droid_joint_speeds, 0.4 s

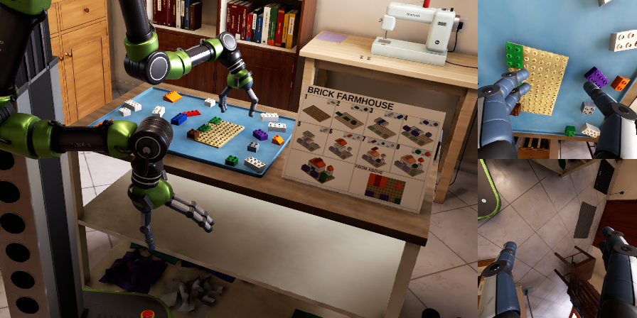R joints 1 -33 129 0 -105 0, 307 -226 122, 52 -2 -86, 86 -3 52, 126, tips 0 -75 146, 12 74 147, -12 74 147. L joints 55 8 87 39 -82 108, 396 553 87, 0 -2 -100, 96 -28 1, 84, tips 0 50 146, 12 -51 147, -12 -50 147. Torso joints 724. Base. Camera 440 -1108 817, -1 87 -49, 100 5 7

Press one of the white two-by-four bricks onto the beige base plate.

[0.00, 0.00, 0.00, 0.00, 0.00, 0.00, 0.00, 0.000, 0.000, 0.000, 0.000, 0.000, 0.000, 0.000, 0.000, 0.000, -0.33, 0.47, -0.71, -0.19, 0.64, 0.47, 0.39, 0.000, 0.005, 0.000, 0.000, 0.004, 0.000, 0.000, 0.002, 0.000, 0.000, 0.000, 0.000, 0.000]
